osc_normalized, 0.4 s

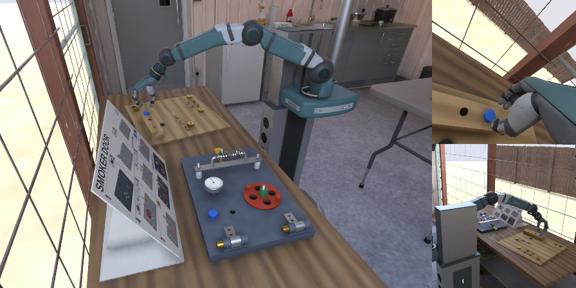R -168 -730 96, 0 0 -100, -32 -95 0, 32, tips 15 23 125, 24 70 125, 6 70 125. Base. Camera 975 -803 581, -80 29 -53, 33 94 1

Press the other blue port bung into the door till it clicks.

[0.024, -0.006, -0.182, 0.000, 0.000, 0.000, 0.34, 0.000, 0.000, 0.000, 0.000, 0.000, 0.000, 0.000, 0.000, 0.000, 0.000, 0.000, 0.000]
